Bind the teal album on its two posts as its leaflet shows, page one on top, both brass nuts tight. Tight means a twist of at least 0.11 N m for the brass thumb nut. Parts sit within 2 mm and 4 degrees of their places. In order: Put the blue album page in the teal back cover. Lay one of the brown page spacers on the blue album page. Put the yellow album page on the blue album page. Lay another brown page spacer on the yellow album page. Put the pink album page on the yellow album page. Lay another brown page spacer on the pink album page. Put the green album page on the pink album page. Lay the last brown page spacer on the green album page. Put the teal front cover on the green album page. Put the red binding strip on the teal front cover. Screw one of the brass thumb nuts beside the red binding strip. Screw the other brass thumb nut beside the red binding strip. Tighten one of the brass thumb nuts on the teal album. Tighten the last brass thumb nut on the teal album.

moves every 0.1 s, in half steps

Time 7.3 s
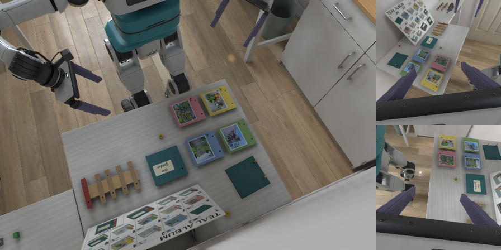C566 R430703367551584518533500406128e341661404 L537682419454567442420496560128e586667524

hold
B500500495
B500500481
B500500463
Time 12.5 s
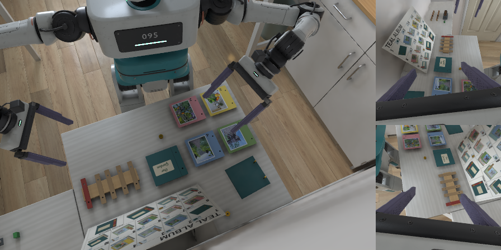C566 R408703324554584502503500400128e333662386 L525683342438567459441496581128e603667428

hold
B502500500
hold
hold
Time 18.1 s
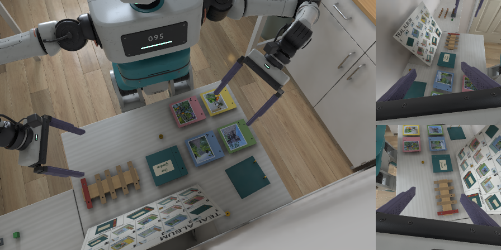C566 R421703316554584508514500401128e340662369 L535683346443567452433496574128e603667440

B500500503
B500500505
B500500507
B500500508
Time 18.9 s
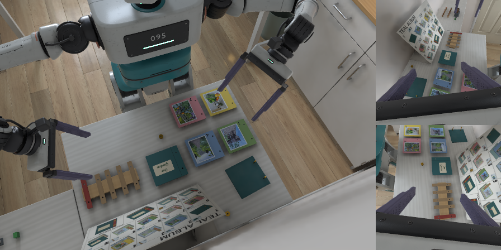C566 R427703314553584511520500402128e343662363 L540683350446567449429496570128e603667447

B500500515
B500500515
B500500516
B500500517
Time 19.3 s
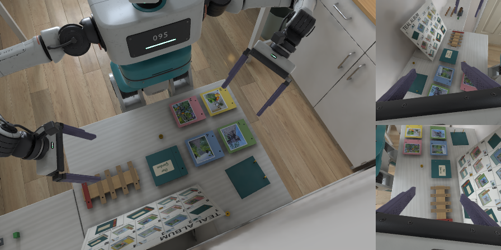C566 R432703312553584513524500403128e346662357 L543682354449567447426496567128e602667453

B500500517
B500500517
B500500517
B500500517
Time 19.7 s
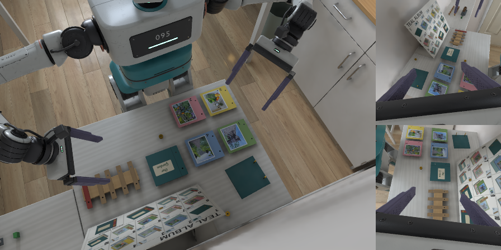C566 R438703311552584516529500404128e350662351 L547683357451567444423496563128e600667461

B500500517
B500500516
B500500515
B500500513
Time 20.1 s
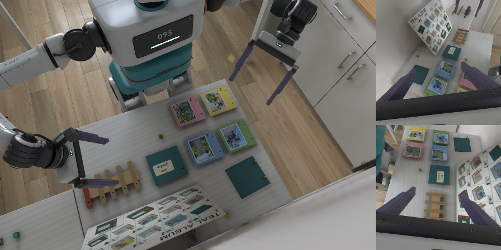C566 R444703309551584518533500406128e354662346 L550683362454567442420496559128e598667467

B500500512
B500500511
B500500510
B500500508
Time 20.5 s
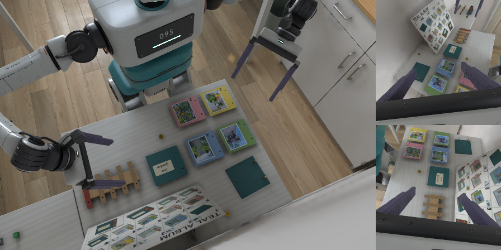C566 R448703309550584520537500407128e357662342 L553683365456567440417496556128e597667472

B500500506
B500500505
hold
hold
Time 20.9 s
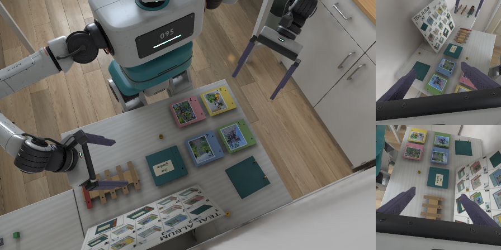C566 R449703308550584521538500407128e358662340 L553683366457567440417496555128e596667474

hold
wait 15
R501512502 L497510493502496499500
R503526503 L491522484502490499500
R504548505 L482538473504482498500
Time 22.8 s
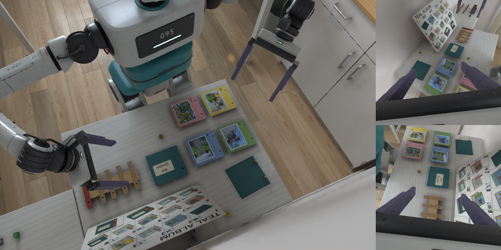C566 R450706309550584521538500408128e358661341 L553685364459568439415496552128e597668473

R508568508 L475556461506474499500
R510586509 L469570452508468499500
R511596511 L465576450509464496500
R511600511 L464576450507464497500
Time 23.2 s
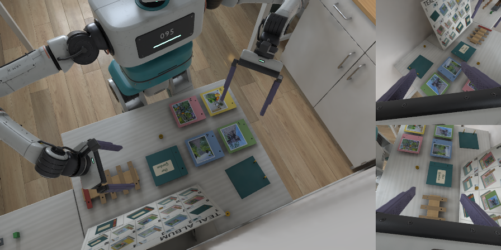C566 R452723311550584521538500408128e358662341 L546699354475572436405495531128e599674460

R511598511 L461576456507464497500
R511588511500500500500 L461578460507462497500
R508576509 L460578463507462497500
R505556507 L457576471507462497500
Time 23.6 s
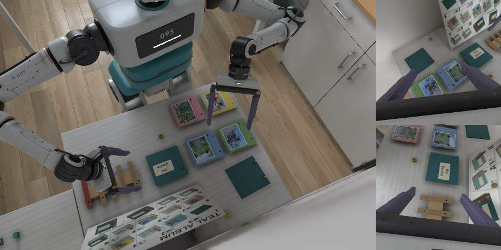C566 R454743313550584521538501408128e359668339 L537716345494576436400496504128e595685437

R503534503 L455576476507462497500
R501514502 L454578478508464499500
L455578482510464498500e433550413
L457578486507468497500e437530425
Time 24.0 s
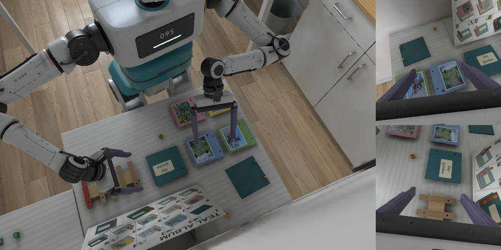C566 R455748314550584521538500408128e360670338 L527734340513580442403498476128e582698416

L461576490506472498500e451506436
L476558495504482498500e473490457
L490538498502492499500e492484475
L497518499e501488491
